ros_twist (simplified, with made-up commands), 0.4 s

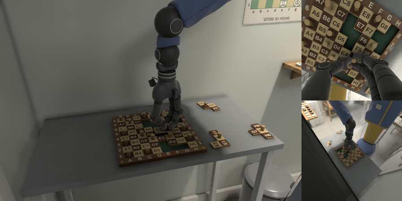R 671 -139 51, 0 1 -100, 8 -100 -1, 1, tips 0 -12 176, 15 14 178, -15 11 178. Camera 96 300 514, 75 -49 -45, -56 -83 -2

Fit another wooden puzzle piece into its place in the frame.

twist: {linear: {x: 0.000, y: -0.006, z: -0.014}, angular: {x: 0.00, y: 0.00, z: -0.02}}
gripper: {position: 0.000}
thumb: {thumb_x: 0.000, thumb_y: 0.000, thumb_z: 0.000}
index: {index_x: 0.000, index_y: 0.000, index_z: 0.000}
middle: {middle_x: 0.000, middle_y: 0.000, middle_z: 0.000}
